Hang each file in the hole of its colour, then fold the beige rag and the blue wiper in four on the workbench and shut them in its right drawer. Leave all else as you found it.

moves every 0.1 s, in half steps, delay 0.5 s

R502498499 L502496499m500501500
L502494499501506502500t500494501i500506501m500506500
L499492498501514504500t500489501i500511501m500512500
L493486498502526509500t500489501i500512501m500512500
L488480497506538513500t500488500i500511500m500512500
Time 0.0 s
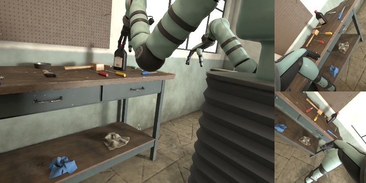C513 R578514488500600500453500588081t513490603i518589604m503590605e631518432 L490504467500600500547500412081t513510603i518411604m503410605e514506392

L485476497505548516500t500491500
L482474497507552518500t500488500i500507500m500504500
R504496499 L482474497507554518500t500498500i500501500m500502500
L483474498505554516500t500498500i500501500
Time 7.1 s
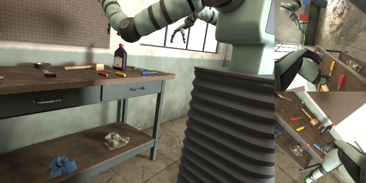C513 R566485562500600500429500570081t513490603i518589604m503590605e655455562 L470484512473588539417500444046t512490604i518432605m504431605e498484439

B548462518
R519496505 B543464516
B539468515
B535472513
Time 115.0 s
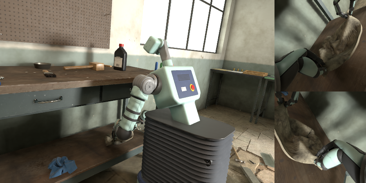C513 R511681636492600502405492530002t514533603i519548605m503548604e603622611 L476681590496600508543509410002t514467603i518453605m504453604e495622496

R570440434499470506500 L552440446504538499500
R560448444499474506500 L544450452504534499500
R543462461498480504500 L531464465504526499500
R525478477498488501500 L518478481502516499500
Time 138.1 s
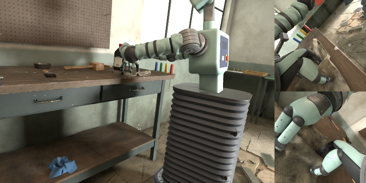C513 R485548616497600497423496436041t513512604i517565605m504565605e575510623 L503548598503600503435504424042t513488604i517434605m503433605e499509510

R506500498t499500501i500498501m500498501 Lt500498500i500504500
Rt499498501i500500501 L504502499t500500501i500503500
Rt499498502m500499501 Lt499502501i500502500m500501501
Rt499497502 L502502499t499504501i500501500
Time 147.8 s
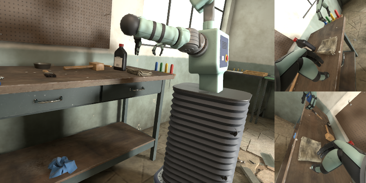C513 R547509626498600499401498483030t513518604i518561605m503560605e632496658 L503509558500600500513500401029t513481605i518440606m503440606e495476466

L503496500500500500500
L504496499
hold
hold
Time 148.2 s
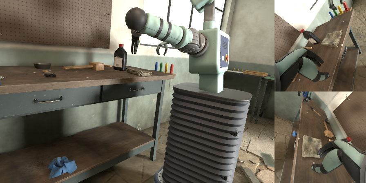C513 R553508624500600500400500491030t513518604i518561605m503560605e638491658 L500508548500600500526500403029t513482605i518440606m503440606e501472453

R502498503 L502498503
R504496505 L502496506
L502496503
hold
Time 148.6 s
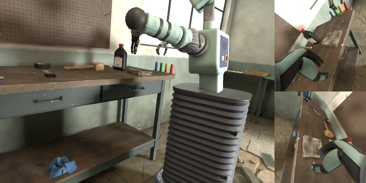C513 R553508624500600500400500491030t513518604i518561605m503560605e638491658 L500508548500600500526500403029t513482605i518440606m503440606e501471452

hold
hold
B500504499
B500510498
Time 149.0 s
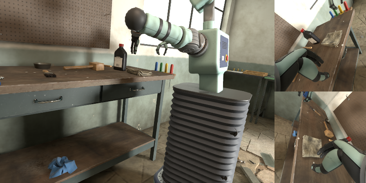C513 R553508625500600500400500491030t513518604i518561605m503560605e638491658 L499508549500600500526500403029t513482605i518440606m503440606e501472453

B501517497
B501524496
B501531495
B502538493
B502545492
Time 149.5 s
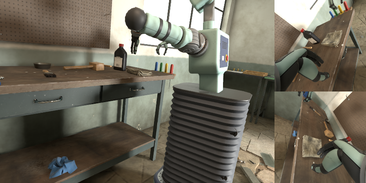C513 R553508625500600499400500491030t513518604i518561605m503560605e637491657 L499508549500600500525500403029t513482605i518440606m503440606e499472452

B502549491
B502553491
B503557490
B504561489
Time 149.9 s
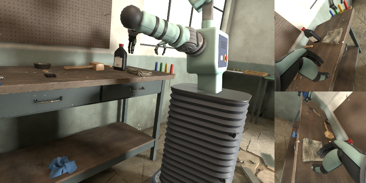C513 R547507616500600500400500492030t513518604i518561605m503560605e631491646 L492508541500600500524500403029t513482605i518440606m503440606e490472444

B504565489
B503568489
B503570488
B504571487
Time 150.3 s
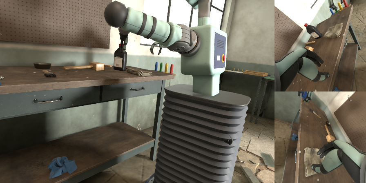C513 R536508601500600499400500495030t513518604i518561605m503560605e619491627 L479508528500600500522500402029t513482605i518440606m503440606e473472429

B504571487
B503571488
B503570488
B504568488
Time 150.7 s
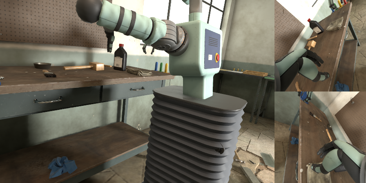C513 R520508580500600500400500499030t513518604i518561605m503560605e605491604 L461508509500600500518500402029t513482605i518440606m503440606e451472411

B504566488
B503563489
B503559490
B503554491
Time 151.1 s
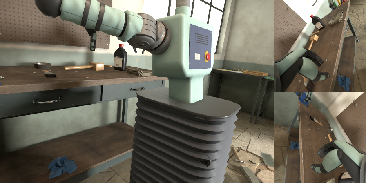C513 R504507559500600500400500503030t513518604i518561605m503560605e588491580 L442507490500600500514500401029t513482605i518440606m503440606e428472393

B502549491
B502544492
R503500500 B502539493
B502533494
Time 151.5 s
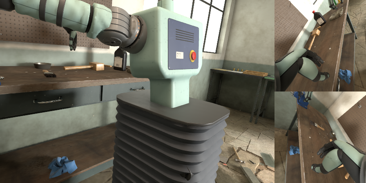C513 R485508540500600500400500506030t513518604i518561605m503560605e573491559 L421508474500600500511500401029t513482605i518440606m503440606e406472378

B501526496
B501519497
B500512498
hold
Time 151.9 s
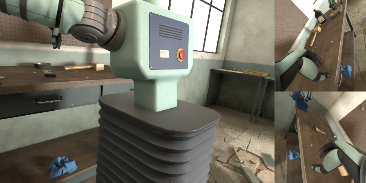C513 R475508529499600499400500509030t513518604i518561605m503560605e561491544 L409507464499600500508500400029t513482605i518440606m503440606e390472367

hold
hold
hold
hold
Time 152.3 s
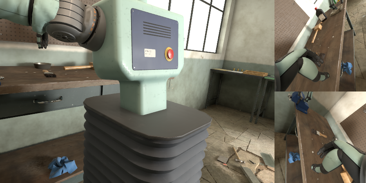C513 R466507520500600500400500510030t513518604i518561605m503560605e556491537 L399508456500600500507500400029t513482605i518440606m503440606e382472362

hold
hold
hold
R509514495500498500500 L505514493498502501500
